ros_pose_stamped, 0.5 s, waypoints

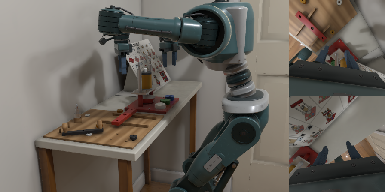R 349 -370 152, 0 0 -100, -48 -88 0, 59. L 434 61 193, 0 0 -100, 57 -82 0, 52. Base. Camera -170 1353 455, 35 -90 -26, -93 -36 -3
right_pose: {position: {x: 0.3485, y: -0.3700, z: 0.1519}, orientation: {x: -0.969, y: 0.248, z: -0.002, w: 0.000}}
right_gripper: {position: 0.0591}
left_pose: {position: {x: 0.4342, y: 0.0608, z: 0.1932}, orientation: {x: -0.955, y: -0.298, z: -0.001, w: 0.000}}
left_gripper: {position: 0.0523}
base: {forward: 0.0000, left: 0.0000, turn_left: 0.000}

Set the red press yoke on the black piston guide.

right_pose: {position: {x: 0.3482, y: -0.3699, z: 0.1519}, orientation: {x: -0.969, y: 0.248, z: -0.002, w: 0.000}}
left_pose: {position: {x: 0.3933, y: 0.1446, z: 0.1300}, orientation: {x: -0.836, y: -0.549, z: -0.001, w: -0.002}}
base: {forward: 0.0000, left: 0.0001, turn_left: 0.000}
